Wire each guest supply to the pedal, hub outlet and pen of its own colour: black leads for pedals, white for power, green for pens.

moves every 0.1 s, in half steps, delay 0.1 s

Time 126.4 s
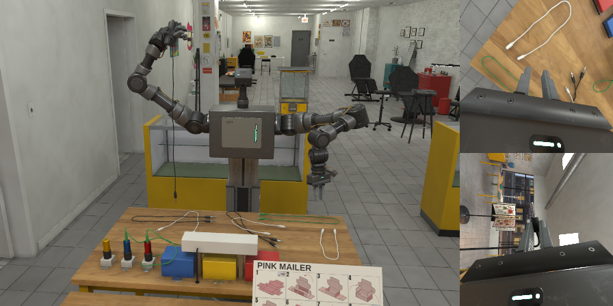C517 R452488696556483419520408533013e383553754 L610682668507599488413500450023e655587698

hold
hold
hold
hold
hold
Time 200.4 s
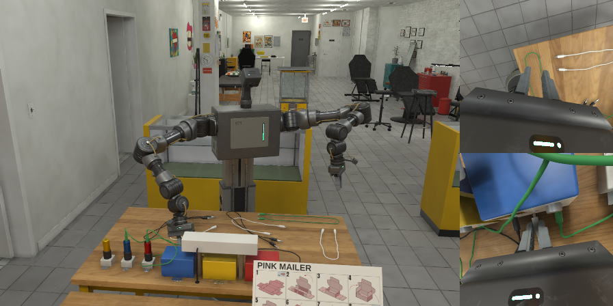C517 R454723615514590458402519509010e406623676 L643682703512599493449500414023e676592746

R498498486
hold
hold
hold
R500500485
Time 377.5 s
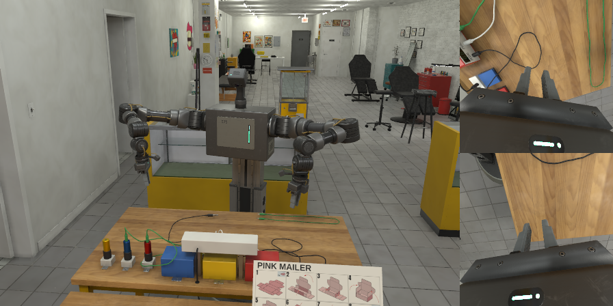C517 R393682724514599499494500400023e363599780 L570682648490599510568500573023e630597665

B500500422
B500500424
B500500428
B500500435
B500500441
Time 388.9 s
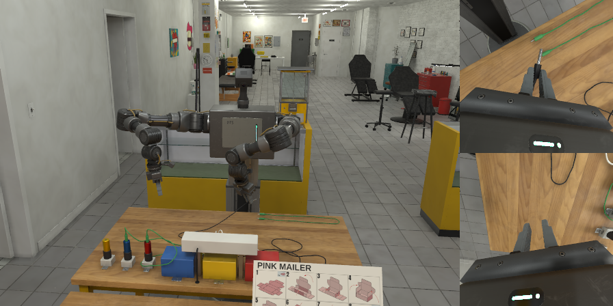C517 R419682685513599504526500404023e372598728 L531702706530591530569501428013e559606669

hold
L498500501
hold
hold
L502500499
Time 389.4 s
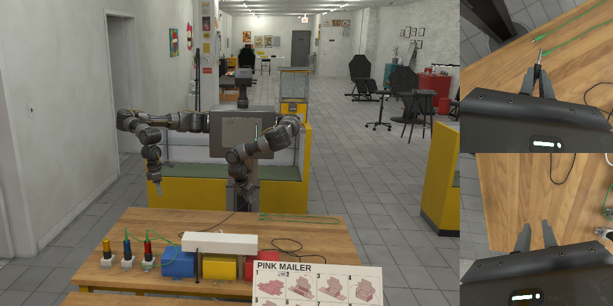C517 R418682686513599504526500404023e372598729 L530702706530591530569500428013e559606669

L507498490497498503500
L517496479495496504500
L530494460491494509500
L544494443486492513500
L557490426481488517500
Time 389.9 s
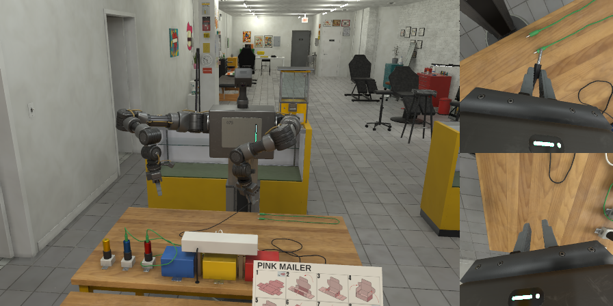C517 R418683686514599504526500404023e372598729 L535701698524594525572500430013e569604666

L567488415479486521500
L571486409477486521500
L569486410476486520500
L568486408473486519500
L568486408473486519500e616480524
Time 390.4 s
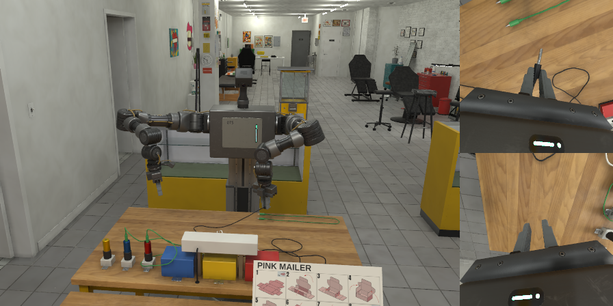C517 R418682686513599504526500404023e372598729 L552698676505600508580501440013e601598667

L570484407474486516500
L570484407474486516500
L570484407473486517500
L570486407473486517500
L572488406472486515500
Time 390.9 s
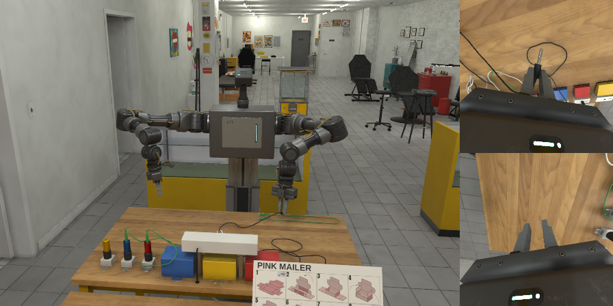C517 R418682686513599504526500404023e372598729 L567694655492599487586501448013e623596673

L571492409472486515500
L572496408471486513500
L572500406471486513500e563526542
L572504406471486513500e552526538
L572506406470486511500
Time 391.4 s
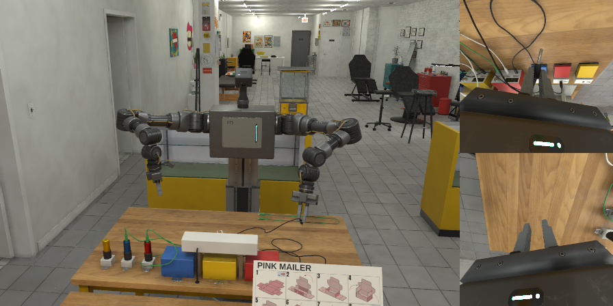C517 R418682686513599504526500404023e372598729 L585693631483591463591500459013e643601684

L572504406470486511500
L572504406470486511500
L572504408470486511500
L574504407469486510500
L574504407468486508500
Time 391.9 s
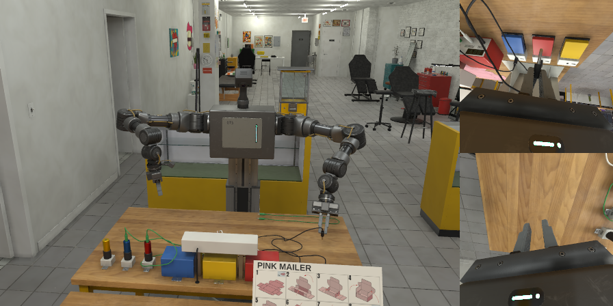C517 R418682686513599504526500404023e372599729 L604694608481577440596500471013e652610692

L571504409468486508500
L564506414468486508500e490542493
L557512417468486508500e481548487
L543522430469488505500e472554482
L529532443473488503500e468564482
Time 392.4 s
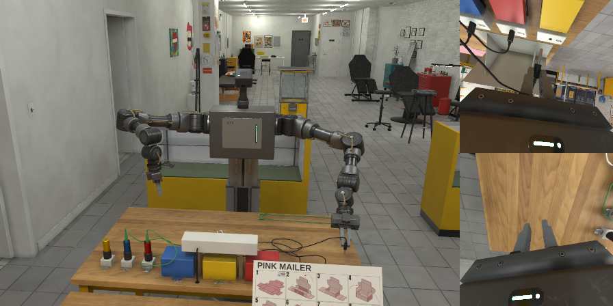C517 R418682686513599504526500404023e372599729 L621696586486558420598500483013e652621692

L512538459477490504500e466566483
L500540471482492504500e466560487
L494532483486494502500
L494522492490496502500
hold
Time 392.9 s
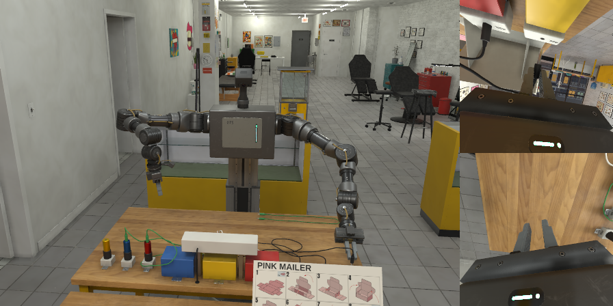C517 R418682686513599504526500404023e372598729 L624705577491544411599500490013e644635688

hold
L498500501
hold
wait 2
L497508499
L497516499
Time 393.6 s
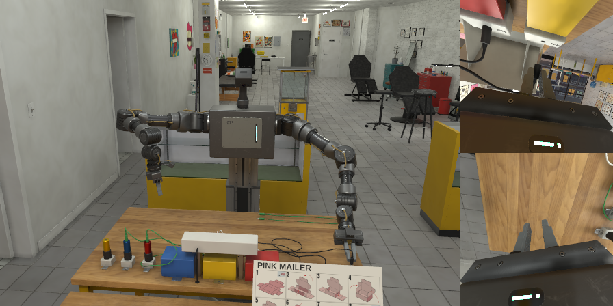C517 R418682686513599504526500404023e372598729 L624706577491543410600500490013e643637688

L498516501
L500512500
L502510499
L500510500
L500510500
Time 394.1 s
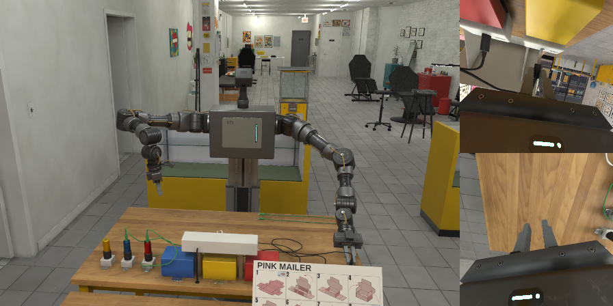C517 R418682686513599504526500404023e372598729 L624709577491542410600500490013e641640688

L500512500
L500512500
hold
hold
hold
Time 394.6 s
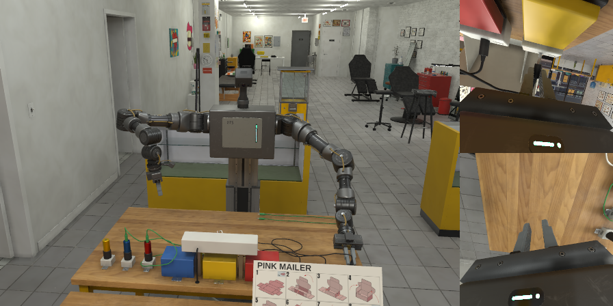C517 R418682686513599504526500404023e372598729 L624711577491543410600500490013e640641688

hold
L498506501
L497516499
L497522499
L497522499
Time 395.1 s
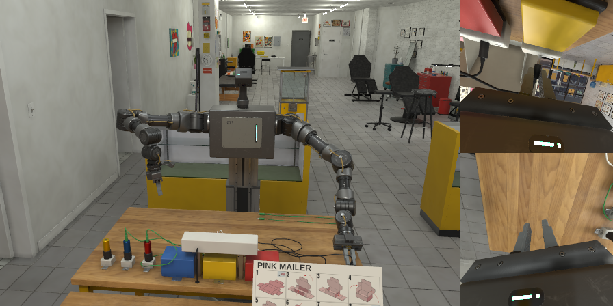C517 R418682686513599503526500404023e372598729 L624712577491542410600500490013e640642687

L498528501
L498532501
L498536501
L497538499
L497534499
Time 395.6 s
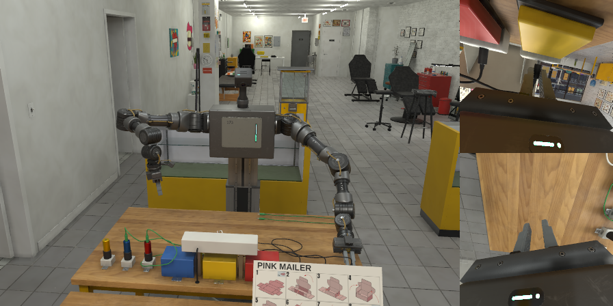C517 R418682686513599503526500404023e372598729 L624716577491540409600500491013e636647687

hold
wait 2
L497524499
L497526499
hold
hold
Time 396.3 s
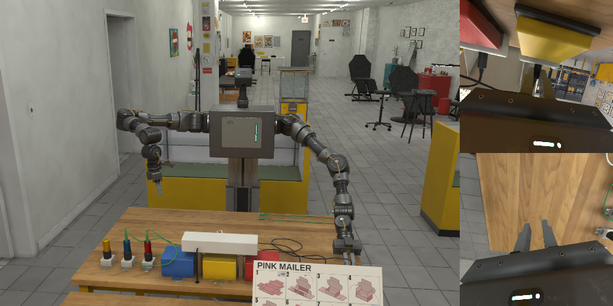C517 R418682687514599503526500404023e372598729 L624717577491540409600500491013e636648687

L497516499
L497506499
L497500499
L497496499
hold
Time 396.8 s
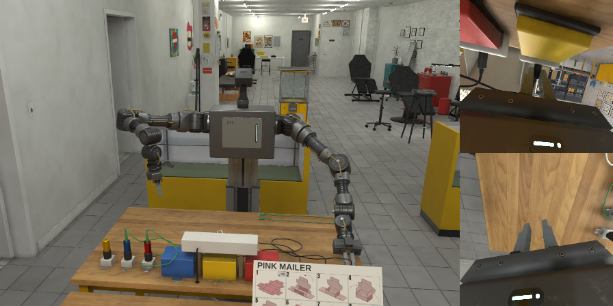C517 R418682686513599504526500404023e372598729 L624717577491542410600500490013e637646687

hold
L497494499500500500510
hold
hold
hold
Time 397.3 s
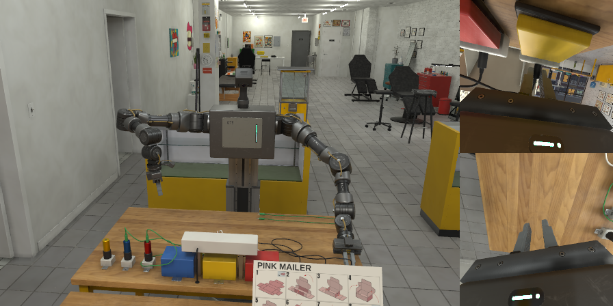C517 R418682686513599504526500404023e372598729 L623716577491542410600500490023e637645687

L500500500
hold
hold
hold
hold
